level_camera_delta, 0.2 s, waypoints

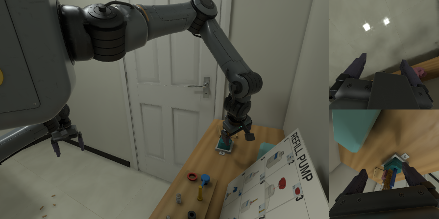R 292 375 618, 26 86 45, -90 39 -22, 94. L -484 448 672, 0 100 0, 92 0 39, 94. Base. Camera 479, -2 36 93, 100 5 0

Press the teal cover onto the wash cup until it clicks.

R508502496491484495500 L500500500 B500500500
